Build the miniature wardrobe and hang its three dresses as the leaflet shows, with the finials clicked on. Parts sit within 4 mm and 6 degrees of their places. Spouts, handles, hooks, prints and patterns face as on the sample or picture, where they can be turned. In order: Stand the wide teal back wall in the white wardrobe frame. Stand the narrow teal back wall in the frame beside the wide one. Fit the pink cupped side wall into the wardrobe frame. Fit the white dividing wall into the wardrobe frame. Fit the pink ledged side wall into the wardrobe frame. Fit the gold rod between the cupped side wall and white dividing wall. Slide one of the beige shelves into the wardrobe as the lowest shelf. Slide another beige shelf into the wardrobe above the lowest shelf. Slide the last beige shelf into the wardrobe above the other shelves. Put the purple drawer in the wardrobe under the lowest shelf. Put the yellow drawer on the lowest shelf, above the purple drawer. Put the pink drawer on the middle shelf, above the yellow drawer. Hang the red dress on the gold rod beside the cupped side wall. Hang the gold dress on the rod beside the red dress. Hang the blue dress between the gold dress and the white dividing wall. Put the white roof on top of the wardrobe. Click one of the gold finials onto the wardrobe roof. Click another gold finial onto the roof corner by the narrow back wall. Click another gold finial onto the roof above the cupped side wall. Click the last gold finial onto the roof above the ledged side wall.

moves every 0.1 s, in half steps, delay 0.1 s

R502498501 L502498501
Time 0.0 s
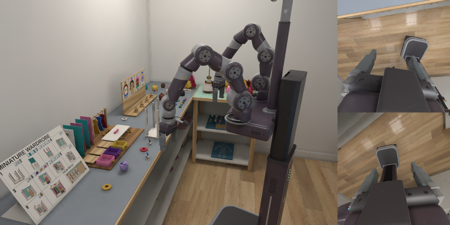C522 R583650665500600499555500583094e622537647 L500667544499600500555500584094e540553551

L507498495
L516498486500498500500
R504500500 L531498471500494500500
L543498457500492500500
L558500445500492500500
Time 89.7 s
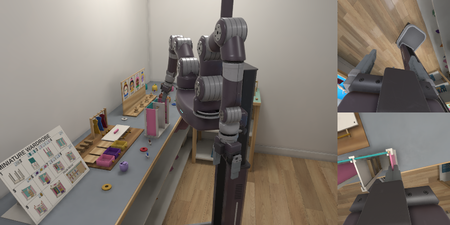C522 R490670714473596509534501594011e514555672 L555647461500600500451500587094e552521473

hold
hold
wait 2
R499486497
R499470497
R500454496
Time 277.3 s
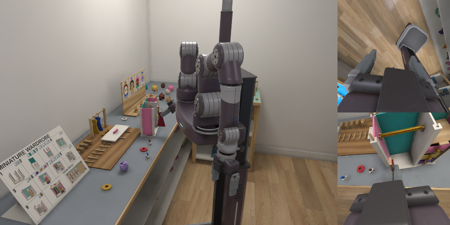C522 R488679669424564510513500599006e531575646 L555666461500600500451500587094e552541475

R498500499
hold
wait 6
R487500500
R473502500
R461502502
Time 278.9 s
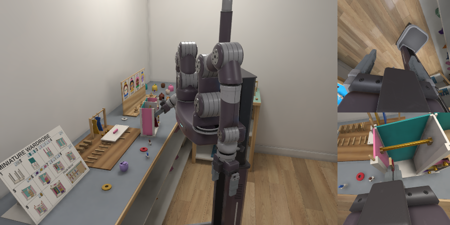C522 R475680670424564510513500599006e522576646 L555666461500600500451500587094e552541475

R457498505
R464498504
R478504502
R493510501
R500510500
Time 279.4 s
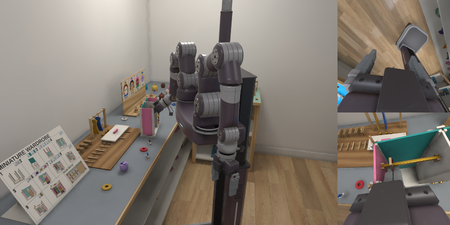C522 R464680671424564510513500599006e515577645 L555666461500600500451500587094e552541475

R502506501
R503504499
hold
hold
hold
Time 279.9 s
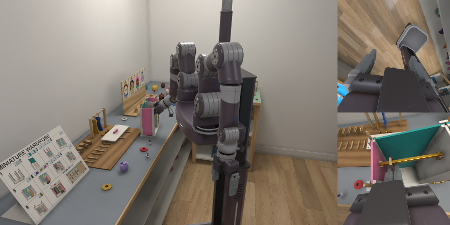C522 R465682671424564510513500599006e515579646 L555666461500600500451500587094e552541475

R498498499500500500510
R498498499500500500508
hold
hold
hold
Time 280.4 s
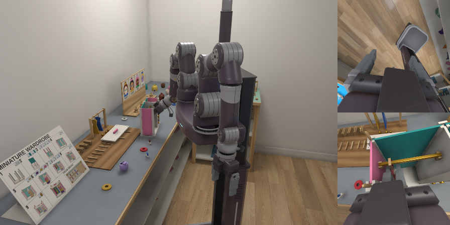C522 R465682671424564510513500599014e515579646 L555666461500600500451500587094e552541475

hold
hold
hold
R514496498
R530492495
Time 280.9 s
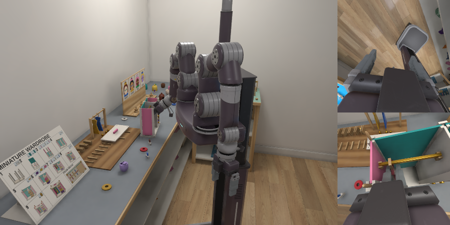C522 R465682671424564510513500599014e515579646 L555666461500600500451500587094e552541475

R544488494
R554484492
R557478491
R555474490
R549472485496500498500
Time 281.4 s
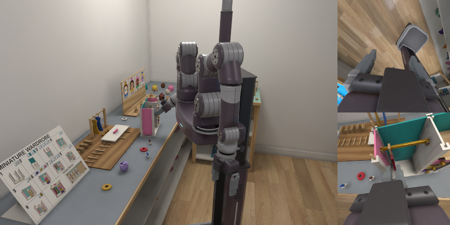C522 R479678670424564510513500599014e524574645 L555666461500600500451500587094e552541475

R535472476494498495500
R514476460489496492500
R496478444484496487510
R481474425477496484500
R470472410472494481500
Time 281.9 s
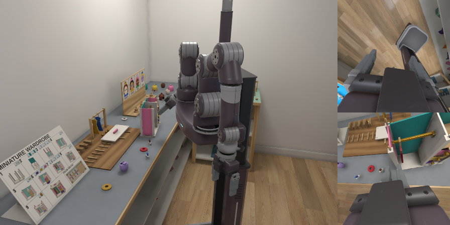C522 R484671659429570502512509599024e527564640 L555666461500600500451500587094e552541475

R454476411473494479500
R438482420478496477500
R418494441485498481500
R403508465492500485500
R395518486498502486500
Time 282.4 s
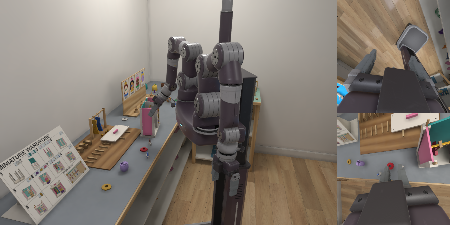C522 R468667639444582486513525596024e513553631 L555666461500600500451500587094e551541475

R392522500504502488500
R391524506508504493500
R392524513512504495500
R393524519513504498500
R393526523512506502500
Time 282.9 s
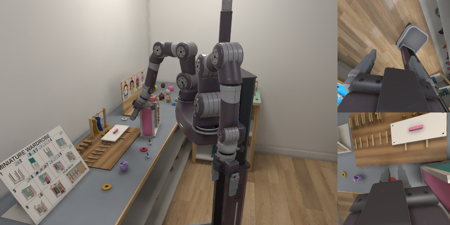C522 R440674640453588493518517597024e493559628 L555666461500600500451500587094e552541475

R393524528513506505500
R393522532513506509500
R393518537514506516500e448554505 Le499500502
R393516541516506522500
R395516547516506526500
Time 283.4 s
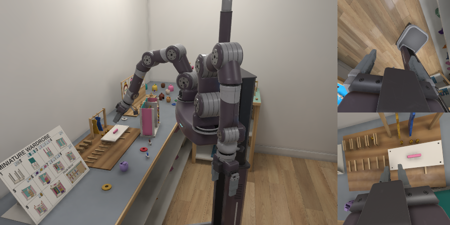C522 R411681649446584506522507597024e477572628 L555666461500600500451500587094e551541475

R403512548516506531500
R420506542514506530500
R439502531511504526500
R458500521509504518500
R473500513505502512500
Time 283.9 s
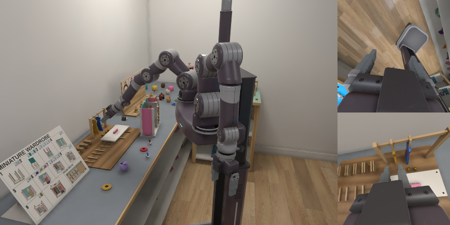C522 R389685660429568517525502597024e474595628 L555666461500600500451500587094e551541475

R483498507
R491498504502500505500
hold
R500498500
hold
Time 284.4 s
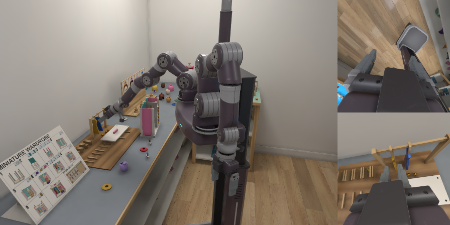C522 R386685661426564519526501597024e475601627 L555666461500600500451500587094e551541475

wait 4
R503498499
hold
hold
hold
R492502503501502498500
R483508507
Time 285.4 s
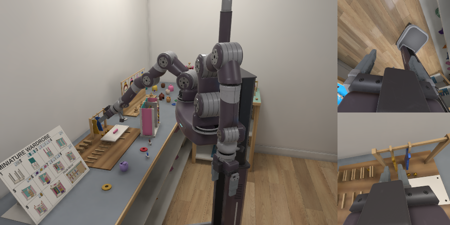C522 R386685661426564519526501597024e475601627 L555666461500600500451500587094e551541475

R476514508
R470516509498502499500
R470514509
R473512509
R481508506
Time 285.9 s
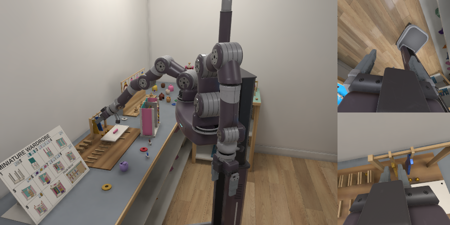C522 R378689663427565520527501596024e468606629 L555666461500600500451500587094e551541475

R487504504
R492500503
R496500503
hold
hold
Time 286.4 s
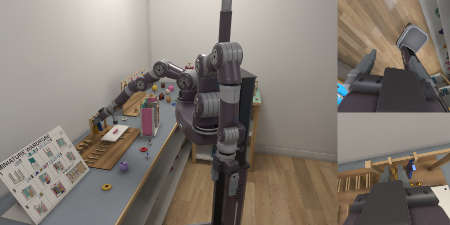C522 R374691665427565520527501596024e465608631 L555666461500600500451500587094e551541475

R501498498
R501498498500500500497
hold
hold
R503498499500500500497
hold
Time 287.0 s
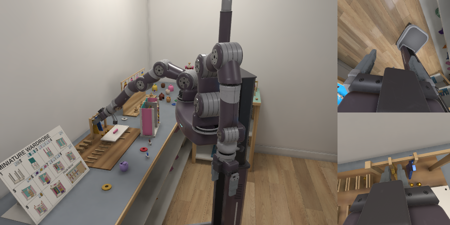C522 R374691665427565520527501596021e465609631 L555666461500600500451500587094e551541475

R502498501502500501497
hold
R501498498500500500497
hold
R500496500500500500497
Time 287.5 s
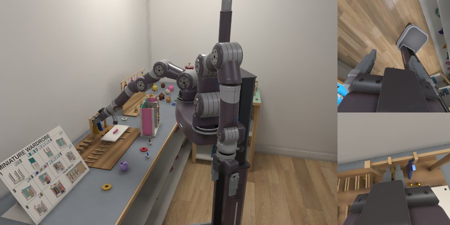C522 R374691665427565520527501596012e465609630 L555666461500600500451500587094e551541475

hold
R503498499500500500497
hold
hold
hold
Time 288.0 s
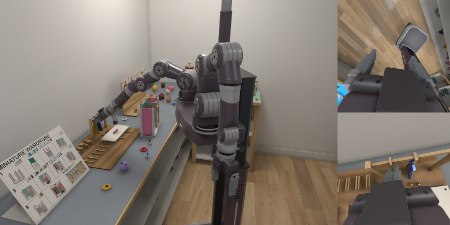C522 R374691665427565520527501596005e465609630 L555666461500600500451500587094e551541475

hold
R503488499500500500509
R505480498
R518484496
R534490491
R545486487
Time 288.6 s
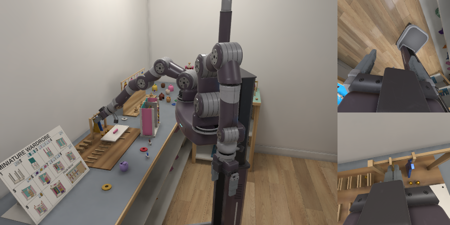C522 R377688664427565520527500596006e467606630 L555666461500600500451500587094e551541475

R550478486
R555472481495498497500
R559470474490496493500
R570472464484496487500
R585472454477494484500
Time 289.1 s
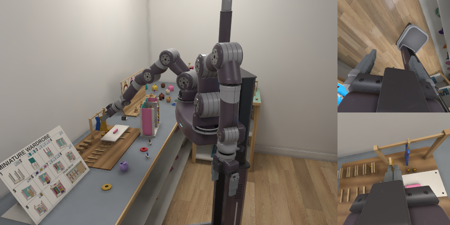C522 R392682659429569516526504596006e476595627 L555666461500600500451500587094e551541475

R595472448473492479500
R597472447473490479500
R601474449473492479500
R601474453474492480500
R602478461477492484500
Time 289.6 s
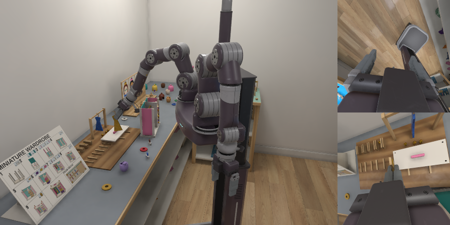C522 R417674646442581495523522595006e482570629 L555666461500600500451500587094e551541475

R604482469482494486500
R609484478488496489500
R609488485490496493500
R609494494494498495500
R606498504
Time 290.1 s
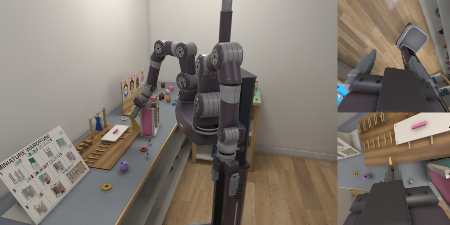C522 R446669639449584482521532592006e494557631 L555666461500600500451500587094e551541475

R604502512502500501500
R603506518507500504500
R604508525509502505500
R601510530511502506500
R597512539514502507500
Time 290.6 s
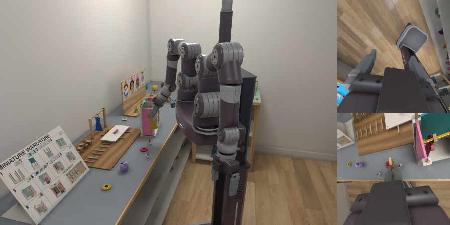C522 R475670644446583486521529593006e513555633 L555666461500600500451500587094e551541475

R592514548517502511500
R574518561520500513500
R551522572522498514500
R522522579523496516500
R498522582524496519500
